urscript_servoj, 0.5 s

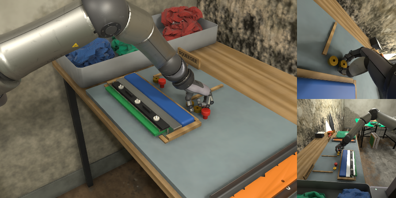R joints 119 23 21 86 -103 -33 98, 610 -213 32, 0 0 -100, 91 -42 0, 20, tips 13 22 104, 20 55 105, 5 54 105, -9 34 55. Torso joints 747. Base. Camera 85 -756 582, 44 69 -57, 83 -55 -3
servoj([2.0840, 0.3968, 0.3588, 1.5082, -1.8001, -0.5754, 1.7174])
rq_move(191)
set_thumb([0.013, 0.022, 0.104])
set_index([0.020, 0.055, 0.105])
set_middle([0.005, 0.054, 0.105])
set_ring([-0.009, 0.034, 0.055])
set_torso([0.747])
set_base([0.000, 0.000, 0.0000])

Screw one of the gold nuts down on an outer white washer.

servoj([2.1452, 0.4086, 0.3627, 1.5302, -1.7333, -0.5963, 1.6461])
rq_move(241)
set_thumb([0.013, 0.031, 0.102])
set_index([0.020, 0.050, 0.104])
set_middle([0.005, 0.050, 0.103])
set_ring([-0.009, 0.034, 0.051])
set_base([0.000, 0.000, -0.0002])
